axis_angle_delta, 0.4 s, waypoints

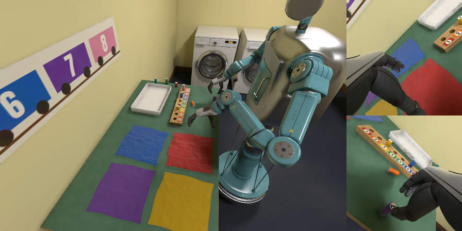R 329 -222 104, 1 5 -100, 100 4 1, 38, tips 15 20 125, 21 73 125, 5 73 125. L 402 243 193, 0 0 -100, -100 0 0, 96, tips 15 12 123, 21 -106 124, 4 -106 125. Base. Camera 421 899 818, 15 -74 -66, -98 -20 1

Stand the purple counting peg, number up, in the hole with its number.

right position: -0.5 0.0 -5.2; rotation: -0.77 0.13 -0.62 3.7; gripper: 3.8; thumb: 0.0 0.0 0.0; index: 0.0 0.1 0.0; middle: 0.0 0.0 0.0
left position: 0.0 0.0 0.0
base: 0.0 0.0 0.0
